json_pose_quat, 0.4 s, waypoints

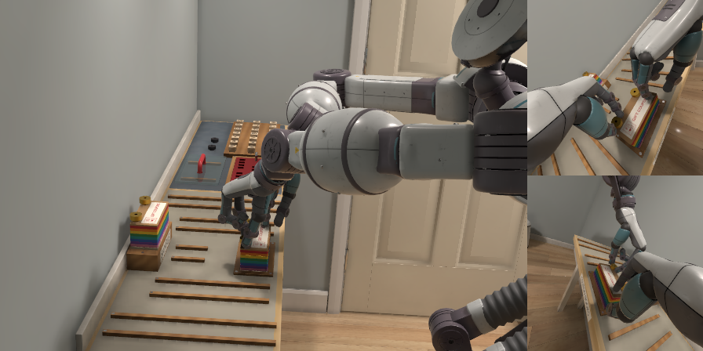R 643 118 68, 13 25 -96, 55 78 28, 16, tips 22 32 153, 23 84 155, 9 54 93. L 694 232 79, 0 -3 -100, -82 57 -2, 0, tips 7 -44 153, 37 -71 155, 8 -56 97. Base. Camera 616 1489 681, 3 -94 -35, -100 -5 4
{"right": {"position": [0.643, 0.118, 0.068], "rotation": [0.024, 0.297, 0.944, 0.140], "gripper": 0.016, "thumb": [0.022, 0.032, 0.153], "index": [0.023, 0.084, 0.155], "middle": [0.009, 0.054, 0.093]}, "left": {"position": [0.694, 0.232, 0.079], "rotation": [0.010, 0.464, -0.886, 0.014], "gripper": 0.000, "thumb": [0.007, -0.044, 0.153], "index": [0.037, -0.071, 0.155], "middle": [0.008, -0.056, 0.097]}, "base": [0.000, 0.000, 0.000]}

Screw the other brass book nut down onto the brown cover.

{"right": {"position": [0.643, 0.118, 0.063], "rotation": [0.022, 0.298, 0.945, 0.133], "index": [0.023, 0.082, 0.155]}, "left": {"position": [0.695, 0.232, 0.078], "gripper": 0.008, "thumb": [0.010, -0.036, 0.153], "index": [0.035, -0.078, 0.155], "middle": [0.008, -0.056, 0.096]}}
